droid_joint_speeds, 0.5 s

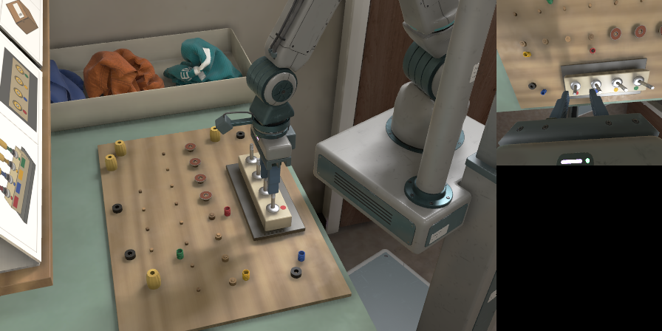R joints -75 20 4 130 -3 30 12, 134 366 123, 0 -1 -100, 93 -36 0, 38. Torso joints 517. Base. Camera -543 916 867, 63 -46 -63, -59 -81 0

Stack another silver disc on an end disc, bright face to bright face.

[0.41, 0.20, -0.10, -0.22, 0.07, 0.02, -0.57, 0.65, 0.000, 0.000, 0.000, 0.000]
